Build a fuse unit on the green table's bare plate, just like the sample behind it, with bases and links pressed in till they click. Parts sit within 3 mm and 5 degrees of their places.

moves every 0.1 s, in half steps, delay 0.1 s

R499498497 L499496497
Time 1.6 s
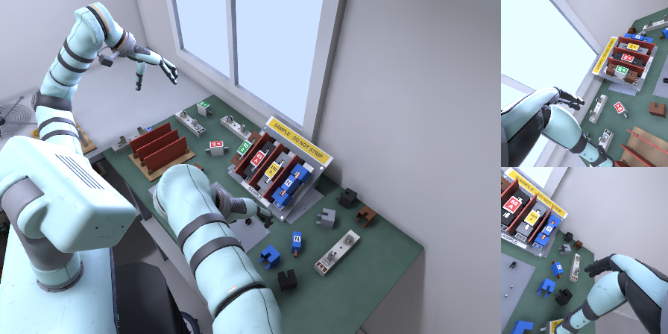C549 R495641332500600500594500533080t513490603i518589604m503590605e503595256 L434628437500600500406500467080t513510603i518411604m503410605e361636425

hold
L508498496499498497500
L520500497498492493500
L534500499497488490500
L551500501496486486500
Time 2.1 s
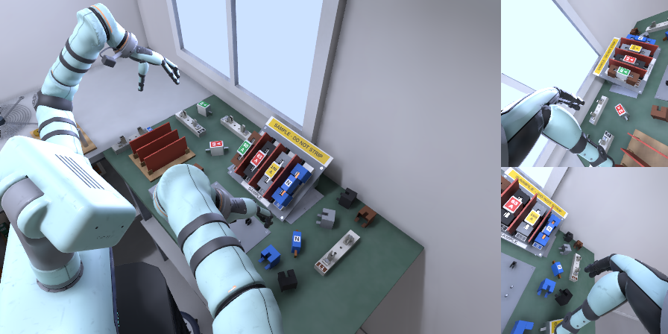C549 R495641332500600500594500533080t513490603i518589604m503590605e503595256 L437628437503600499407502463080t513510603i518411604m503410605e363636426

L565500502497482480500
L576498501498480476500
L587494499499480468500
L598490499501482462500
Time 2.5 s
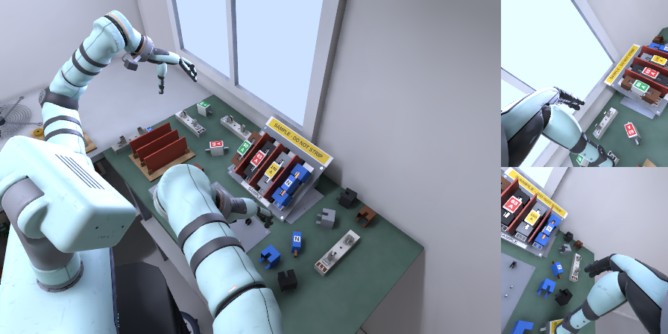C549 R495641332500600500594500533080t513490603i518589604m503590605e503595256 L453629438518598497414515450080t513510603i518411604m503410605e368635428

L606484493505488457500e536496513
L610478482509494450500e538494512
L611470467512504447500e536492511
L609462450519516445500e539488510
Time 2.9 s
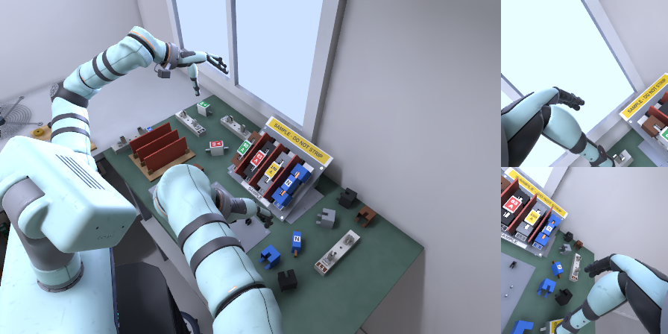C549 R495641332500600500594500533080t513490603i518589604m503590605e503595256 L478625437549587504428543446080t513510603i518411604m503410605e376633431

L599460431525526447500e540480506
L582466412531536454500e537476503
L567474396539546461500e536472500
L547490385546554472500e531468496
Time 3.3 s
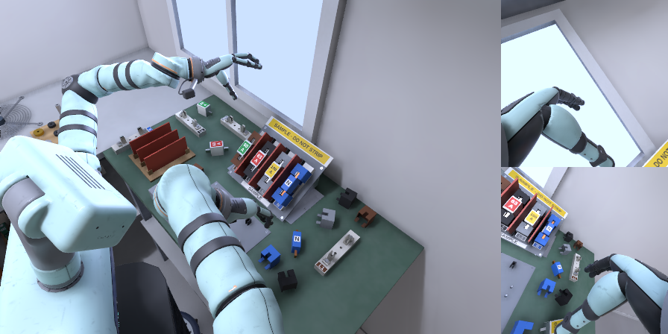C549 R495641332500600500594500533080t513490603i518589604m503590605e503595256 L500617421577564505440575473080t513510603i518411604m503410605e384627432

L528508380551558482500e525464494
L509528386552558491500
L490546403552558504500
L475560427548556515500
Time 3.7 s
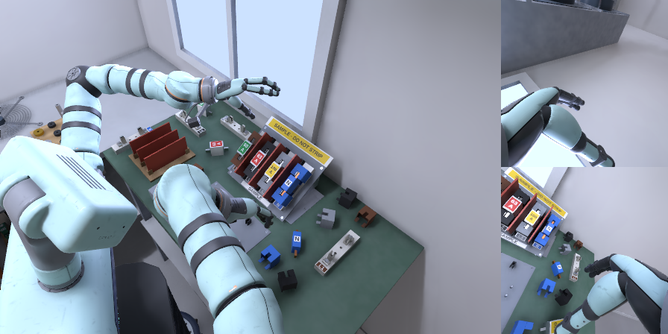C549 R495641332500600500594500533080t513490603i518589604m503590605e502594256 L506623395582557491449579534080t513510603i518411604m503410605e389619430

L463562459539550527500e498470487
L455558497531538539500e494478487
L451554531526522547500e489482490
L445540553518510551500e486486491
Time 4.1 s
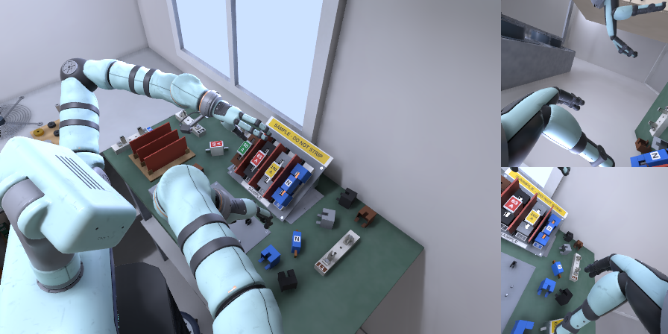C549 R495642332500600500594500533080t513490603i518589604m503590605e502595256 L498636391564575485448557564080t513510603i518411604m503410605e387614427

L442532568513496553500e487492493
L443524575509486552500e489496496
L446516574508478549500e491498497
L448512569505474544500e492502499
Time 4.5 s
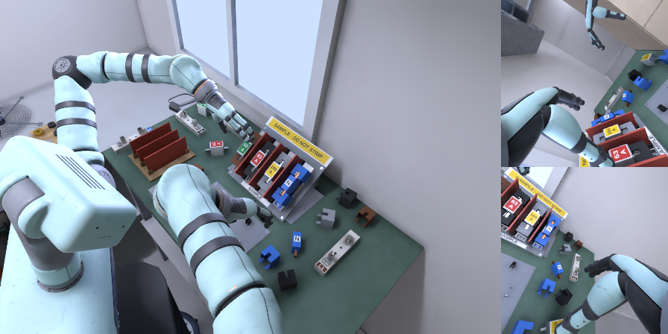C549 R495641332500600500594500533080t513490603i518589604m503590605e503595256 L486643407532595494429528565080t513510603i518411604m503410605e384612426

L451508561504474537500e494504500
L457504550503476533500e496504501
L465502539503480527500e499504502
L474498527502484518500e499504504
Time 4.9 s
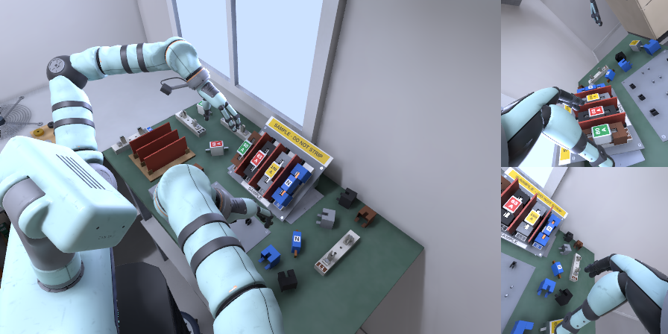C549 R495642332500600500594500533080t513490603i518589604m503590605e503595256 L476646420506600499414506550080t513510603i518411604m503410605e382612425

L482498515501490509500e501506504
L492496504501496504500e503506503
Le507506505
hold
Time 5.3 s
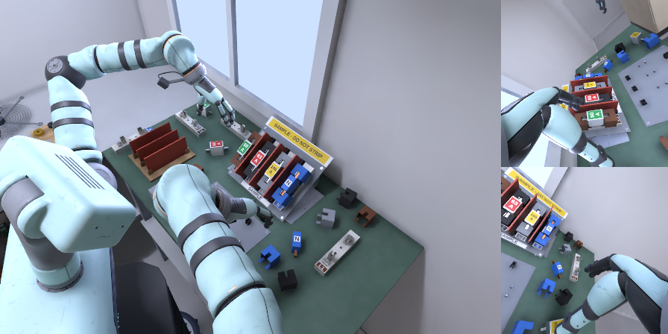C549 R495642332500600500594500533080t513490603i518589604m503590605e503595256 L473646423500600500411500545080t513510603i518411604m503410605e382612425

hold
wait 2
L497496497
L496494494
hold
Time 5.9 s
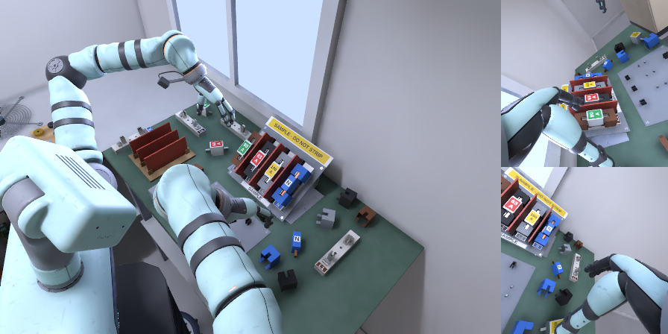C549 R495641332500600500594500533080t513490603i518589604m503590605e503595256 L473646423500600500411500545080t513510603i518411604m503410605e382612425

hold
hold
B500500505
B501501517
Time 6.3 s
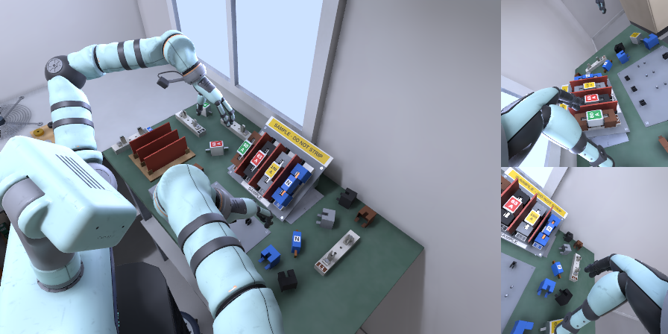C549 R495641333500600500594500534080t513490603i518589604m503590605e503595256 L472646423500600500410500544080t513510603i518411604m503410605e381612425

B503503533
B504505547
B505506558
B506506565
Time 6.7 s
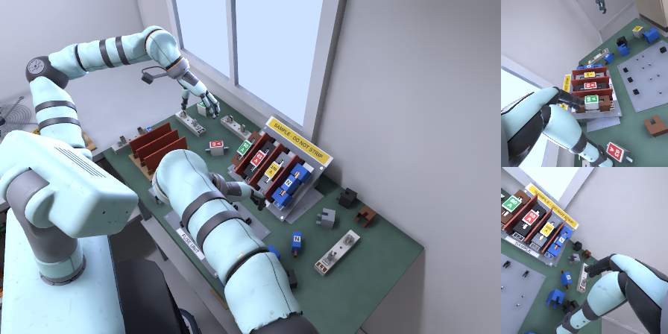C549 R490642347500600500589500546080t513490603i518589604m503590605e508595273 L456646434500600500405500532080t513510603i518411604m503410605e365612423

B506506568
B505506565
B504505558
B504504548
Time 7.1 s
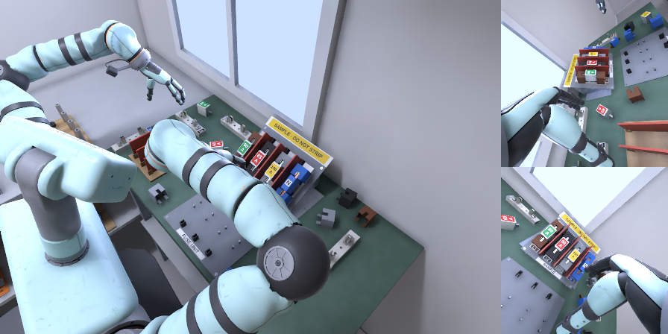C549 R479641368500600500578500563080t513490603i518589604m503590605e512595297 L429646445500600500401500513080t513510603i518411604m503410605e342612417

B503503534
B501502518
hold
R500496494
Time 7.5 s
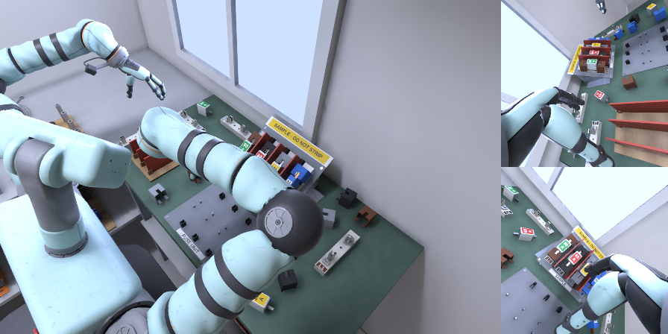C549 R475642374500600500574500568080t513490603i518589604m503590605e512595306 L419646448500600499400500506080t513510603i518411604m503410605e335612414

hold
hold
hold
R513490494500510500500t500503501i500497501m500497500 L503506497500502494500t500497501i500503501m500503500
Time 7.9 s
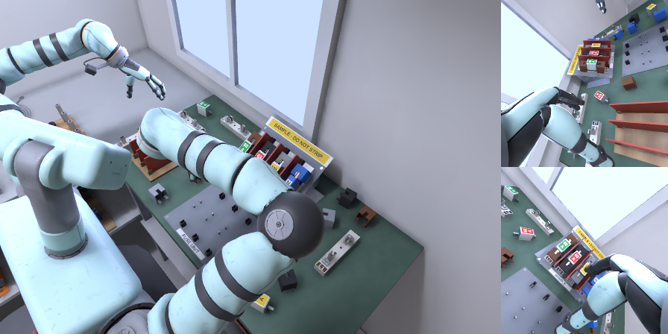C549 R475641373500600500574500568080t513490603i518589604m503590605e512595306 L419646448500600500400500506080t513510603i518411604m503410605e335612414

R531482485501522498500t500509501i500491501m500491500 L508512494500506487500t500492501i500509501m500509500
R553490476503532499500t500512501i500489501m500488500 L513516494504520482500t500488501i500511501m500512500
R572502470503542499500t500512500i500488500m500488500 L514520496507534481500t500488500i500512500m500512500
R590514468503548499500t500511500i500490500m500488500 L517524500510544482500t500489500i500511500m500512500
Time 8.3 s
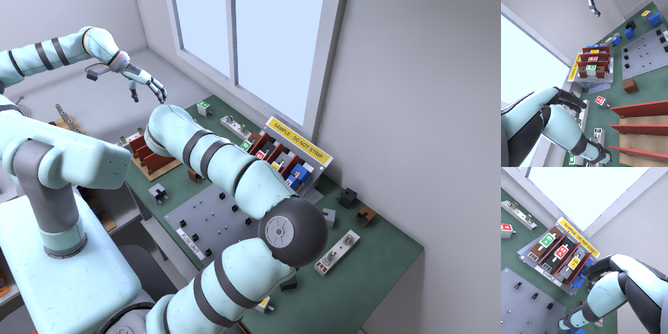C549 R486640369500600501587499548064t513501605i518577606m503578605e513593300 L422650448512599501403511521064t513499605i518423606m504422605e334613415

R599522467502550501500t500504500i500498500m500498500 L520526505513550481500t500496500i500502500m500502500
R602528464502552505500t501520498i500487499m500492499 L520526509519552483500t501480498i500513499m500508499
R603530462502552505500t500504500i500497500m500496500 L520526509524554487500t500496500i500503500m500504500
R603534462500550506500t500513499i500492500m500494500 L521524512526556492500t500485498i500509499m500507499
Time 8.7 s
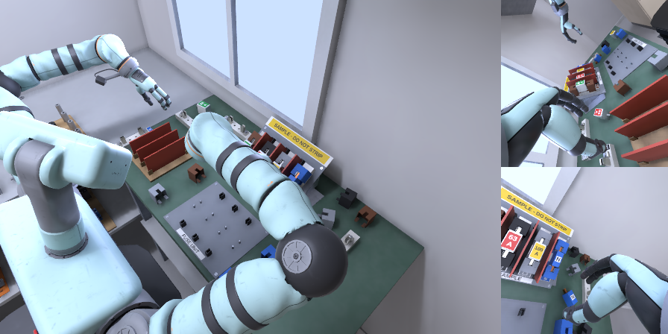C549 R508646363498600503599502512040t513515604i518567605m503570605e519597291 L427656450525597507421517559040t513485604i518434605m504430605e339622423

R602536464499550508500t500494500i500503500m500499500 L522524516527558497500t499505500i500497500m500501500
R602540464499550508500t500495500i500502500 L522524521527558503500
R599542465500550506500m500501500 L522522523527556507500t500508501
R597546466500550506500e524540492 L519520524526554509500
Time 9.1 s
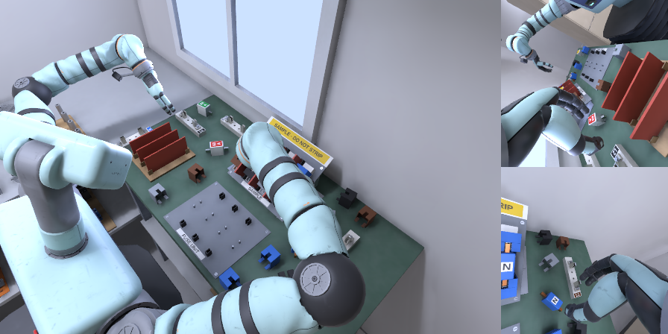C549 R530655356492600504596509474045t513511604i518569605m503569605e524603286 L432662455529595513454502589044t512489604i518431605m504432605e351634433

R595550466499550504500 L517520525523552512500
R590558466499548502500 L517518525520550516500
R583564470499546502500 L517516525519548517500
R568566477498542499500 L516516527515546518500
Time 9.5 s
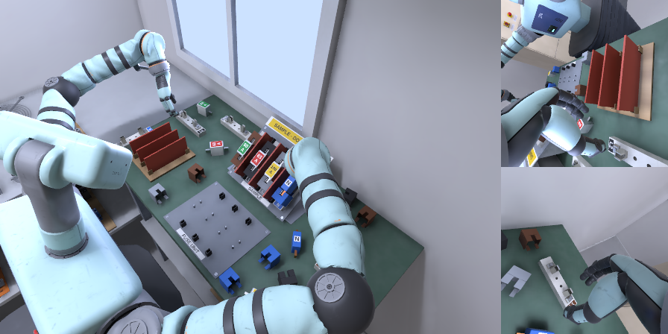C549 R550668349490599507580512441046t513510604i518569606m503569605e529612286 L436667462525595516492485599047t513491605i518431605m504431605e367635438

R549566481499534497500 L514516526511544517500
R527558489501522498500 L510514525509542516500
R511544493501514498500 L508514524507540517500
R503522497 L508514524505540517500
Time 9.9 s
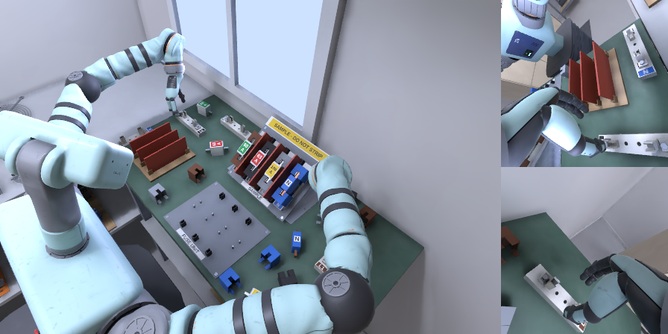C549 R557682347492599507567511427046t513510604i518569606m503569605e531620289 L439672468518597514526481595047t513491605i518431605m504431605e383631439

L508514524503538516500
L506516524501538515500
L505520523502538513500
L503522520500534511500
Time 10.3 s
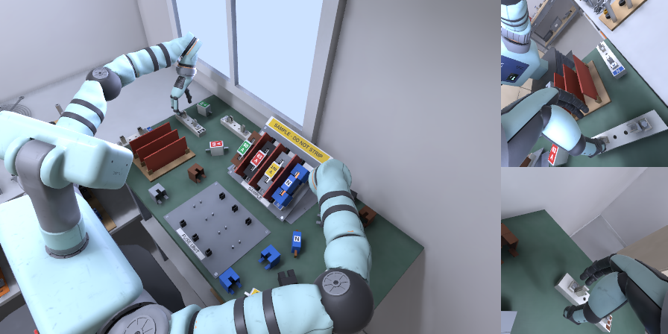C549 R558682347493599508567510426046t513510604i518569606m503569605e531620289 L441676473511599510554486583047t513491605i518431605m504431605e400628436

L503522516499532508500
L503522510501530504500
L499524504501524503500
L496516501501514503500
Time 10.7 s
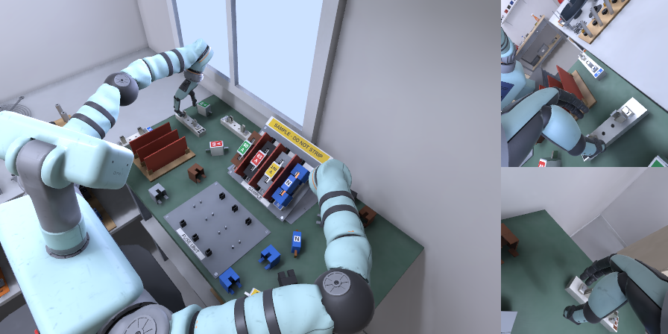C549 R558682347493599508567510426046t513510604i518569606m503569605e531620289 L442682477508599507572489569047t513491605i518431605m504431605e408631434

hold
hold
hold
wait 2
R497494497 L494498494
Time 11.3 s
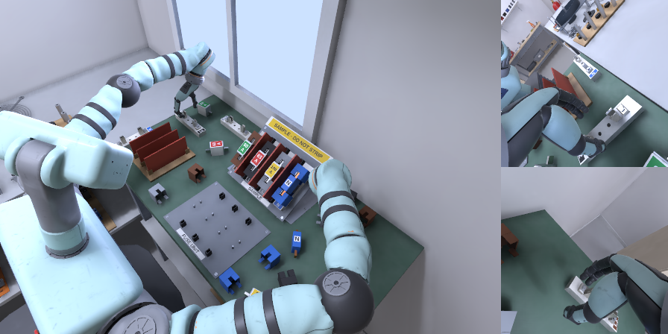C549 R558682347493599508567510426046t513510604i518569606m503569605e531620289 L442682477508599507573489567047t513491605i518431605m504431605e409631434

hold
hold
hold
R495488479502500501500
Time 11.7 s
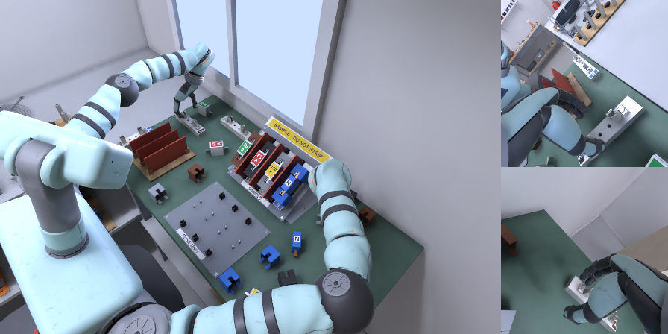C549 R557682347493599508567510426046t513510604i518569606m503569605e531620289 L442683477508599507573489568047t513491605i518431605m504431605e408631434

R488480457504498501500
R479484435
R473494420500498500500
R475508427
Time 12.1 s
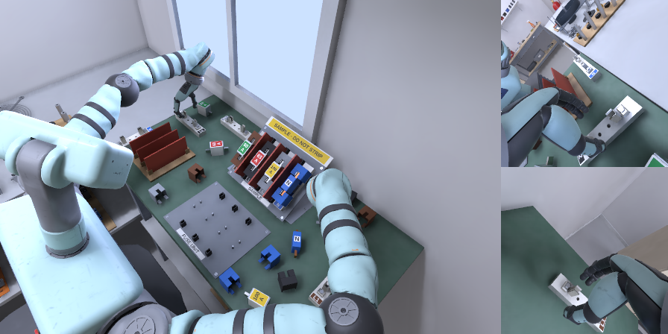C549 R554680334493599509568512428046t513510604i518569606m503569605e531618275 L442682477508599507573489568047t513491605i518431605m504431605e408631434

R479520446497498501500
R487528472
R495532490
R499536497
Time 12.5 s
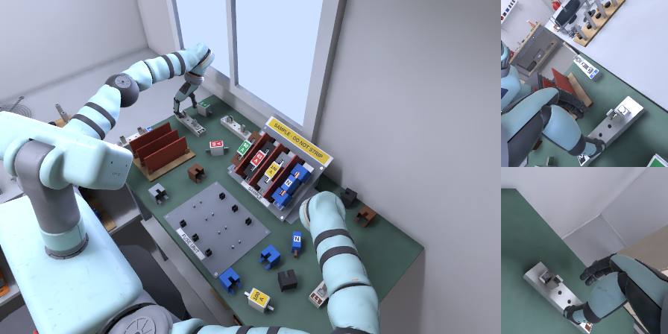C549 R551686327492599508569511428046t513510604i518569606m503569605e531620268 L442683477508599507573489568047t513491605i518431605m504431605e408631434

R498538499
R499534497
R499528497
R498518499
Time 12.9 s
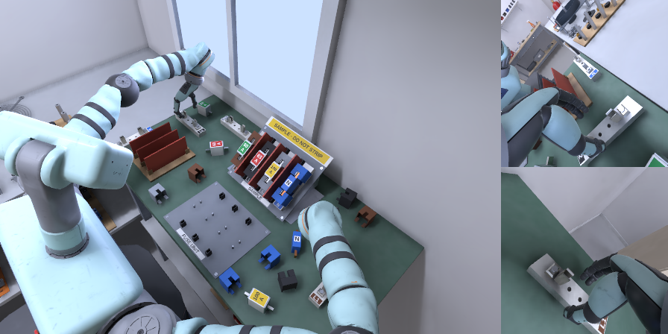C549 R551694327492599508569511428046t513510604i518569606m503569605e533624270 L442683477508599507573489568047t513491605i518431605m504431605e408631434

R498508499
hold
R498498499
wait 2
R499498497t500504500i500497500m500497500
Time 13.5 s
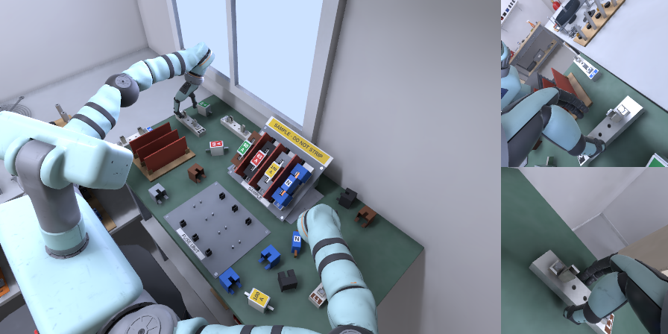C549 R551696327492599508569511428046t513510604i518569606m503569605e533625270 L442683477508599507573489568047t513491605i518431605m504431605e408631434

Rt500506500i500495500m500495500
R499500497
R498500499t500505500i500495500m500495500
R498500499t500504500i500494500m500495500
R498500499i500494500m500495500
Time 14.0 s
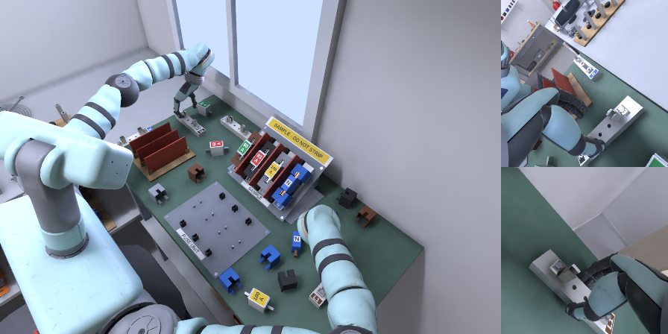C549 R551696327492599508569511428034t513516604i518563606m504563605e533625270 L442683477508599507573489568047t513491605i518431605m504431605e408631434

R499500497t500499500i500494500m500495500
R499500497t500498500i500494500m500495500
Rt500505499i500496499m500499500
R498496499t501517497i500492498m500498499
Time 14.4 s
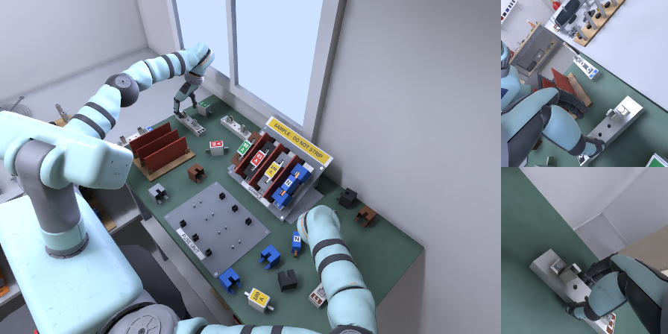C549 R551697327492599508569511428030t513515604i518557606m504558605e533625270 L442682477508599507573489568047t513491605i518431605m504431605e408631434

R498492499t502527493i499487496m500496498
R499488497t503528491i499484494m500493497
R499482497t503528491i499481494m500490497
R496474499i500480493
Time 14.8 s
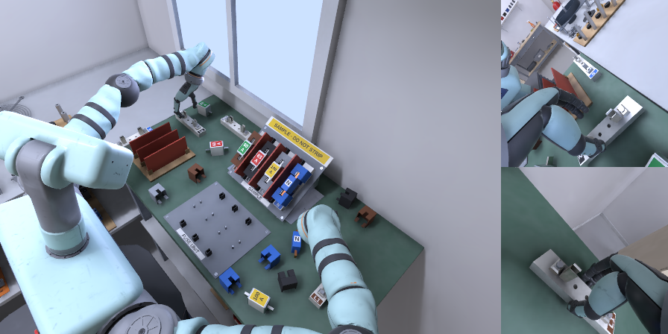C549 R551696327492599508569511428026t513519604i517558606m503559605e533624270 L442683477508599507573490568047t513491605i518431605m504431605e408631434

R485458501498500499500t503526491
R468442506496500501500t503527491
R440440515491500501500 L495498496
R413448524485500501500
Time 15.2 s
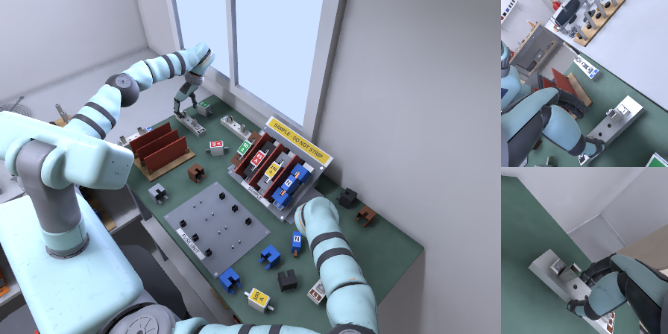C549 R546686328492599506569510428026t513519604i519557606m503558605e531618272 L442682476508599507573489568047t513491605i518431605m504431605e408631434

R399462532485500499500
R396474537488502498500
R395484543491502497500e490496594
R398488549493500495500e487502595
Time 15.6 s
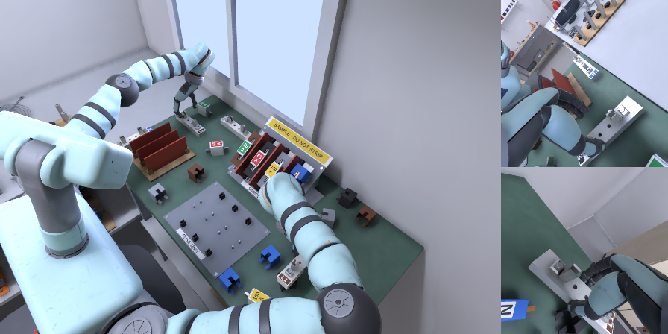C549 R522679336494600496568501427026t513519604i519557606m503558605e529614288 L442683477508599507573489568047t513491605i518431605m504431605e408631434

R399494551498500495500e477500600
R401496552499500496500e466496601
R402500554502500494500e465508598
R405504559504500495500
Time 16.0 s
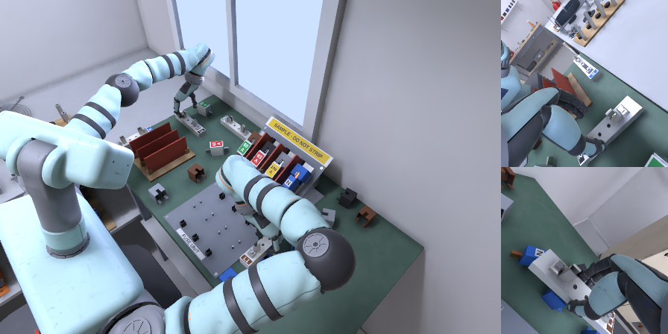C549 R504679346499600494568497427026t513519604i519557606m503558605e522614310 L442683477508599507573489568047t513491605i518431605m504431605e408631434

R408506563507500498500
R411508564509502499500e444516586
R413510567510502501500e440516579
R414512569509500503500
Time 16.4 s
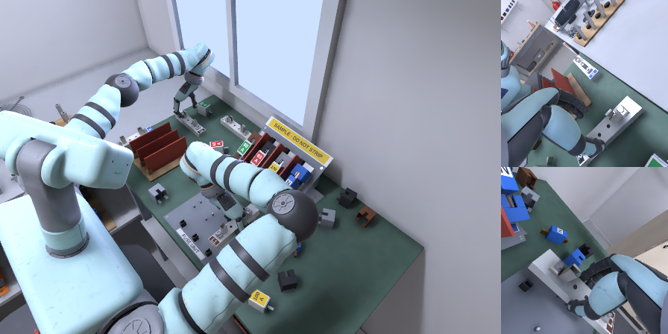C549 R484681361501600499568498426026t513519604i519557606m503558605e510617329 L442683477508599507573489568047t513491605i518431605m504431605e408631434

R418514569511500506500
R424518571512500508500
R434520566509500510500
R446522557507500509500t504528490
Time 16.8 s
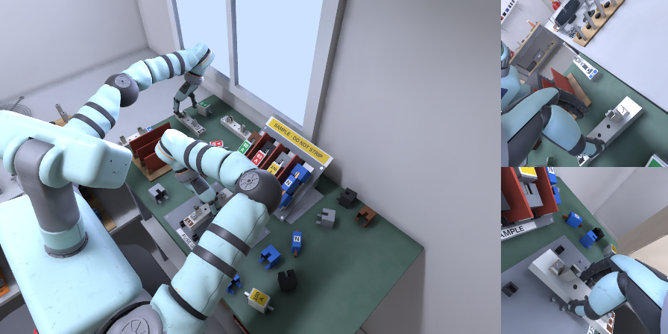C549 R466685377497600505568505426026t513519604i519557606m503558605e497623342 L441683477508599507573489568047t513491605i518431605m504431605e408631434

R460522541506500506500
R474520527506500506500
R487512512e495526509
hold
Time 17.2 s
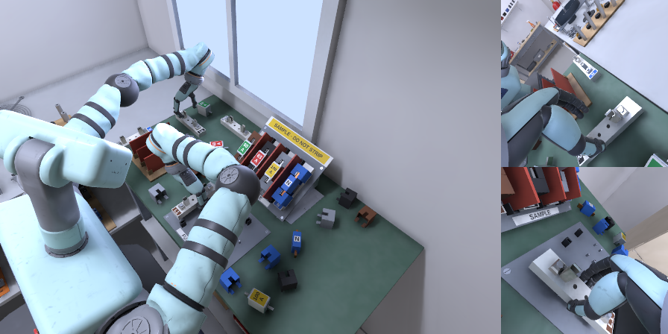C549 R459690385493599508567511427026t513519604i519557606m503558605e492628346 L441683477508599507573489568047t513491605i518431605m504431605e408631434

hold
hold
hold
hold
hold
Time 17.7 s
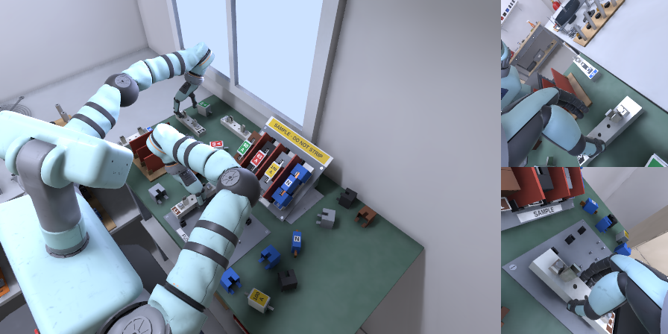C549 R459690386492599509567512427026t513519604i519557606m503558605e492629346 L441683477508599507573489568047t513491605i518431605m504431605e408631434

hold
R499496496
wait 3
R501496496499504497500
R503498497495504496500
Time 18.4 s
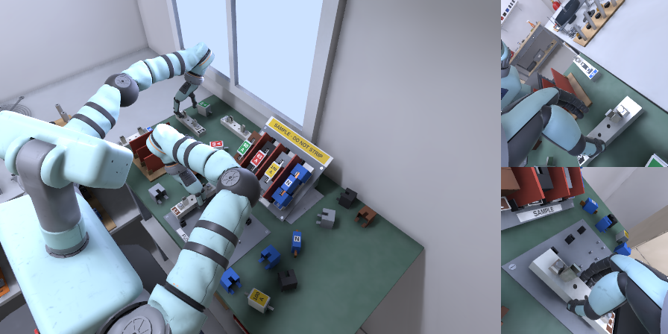C549 R459690385493599508566511426026t513519604i519557606m503558605e492629346 L441683477508599507573489568047t513491605i518431605m504431605e408631434

R501500496496502499500
R499502496
R501506496
R501508496
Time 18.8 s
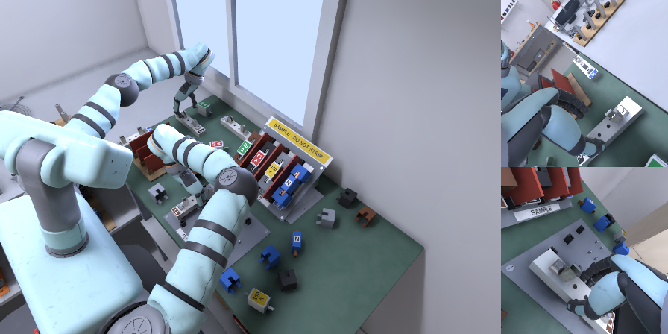C549 R459692385494600506566509425026t513519604i519557606m503558605e491629346 L441683477508599507573489568047t513491605i518431605m504431605e408631434

R499508497
R499510497
R499508496
R499506496
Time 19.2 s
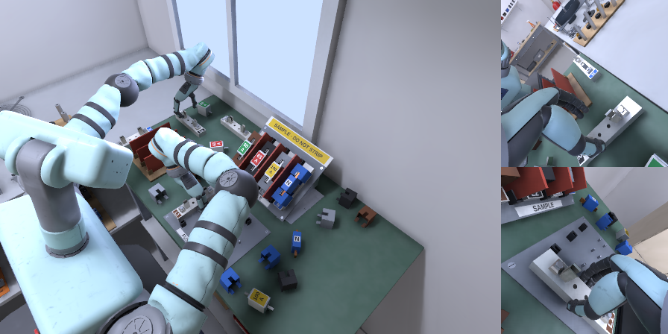C549 R459695385494600506566509425026t513519604i519557606m503558605e491632347 L441683477508599507573489568047t513491605i518431605m504431605e408631434

hold
hold
hold
R501506498 L498512493
R501512498 L499526491501500498500
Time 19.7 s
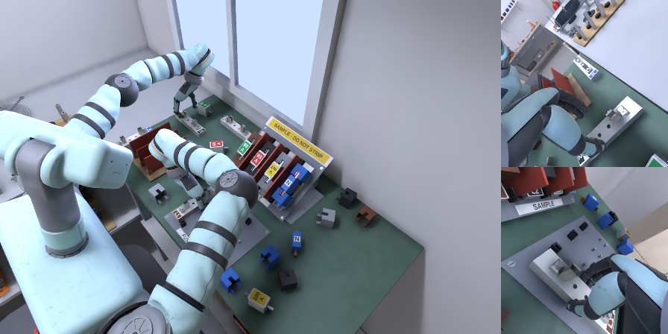C549 R459695385494600506566509425026t514519604i519557606m503558605e491632347 L441683477508599507573489568047t513491605i518431605m504431605e408632434

R499516497 L499536491
R501520498 L498538493
R501520498t502528491i498482494 L499534496
L499526497
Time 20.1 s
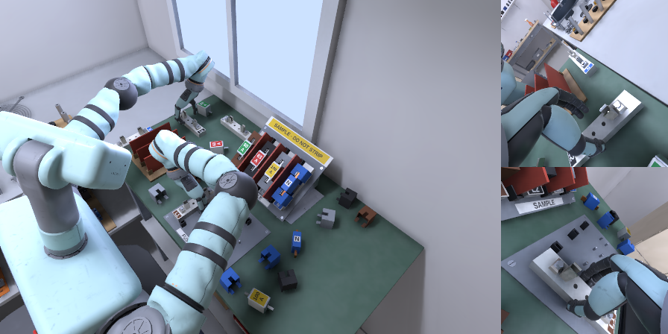C549 R459696385494600507565509425026t514518604i519556605m503557604e491633347 L441691476508599507573489567047t513491605i518431605m504431605e407636436

L501516498
L501508498
R499510497 L501502498
R499500497
